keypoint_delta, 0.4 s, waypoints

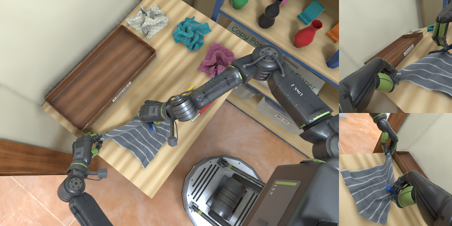R -65 858 191, -5 100 1, -99 -5 14, 8, tips 16 37 123, 21 60 125, 4 60 124, -13 56 121, -28 58 110. L -258 885 117, 24 92 32, 27 26 -93, 0, tips 16 -44 122, 21 -57 125, 4 -54 124, -12 -52 122, -27 -54 109. Base. Camera 933, 1 97 25, 100 -1 0

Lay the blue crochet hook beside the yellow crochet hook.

R511495504492500503508501490t502504500i500496499m500500500r500500500l500500500 L500500500t501492497i499506497m500501499r500499500l500500500 B500500500
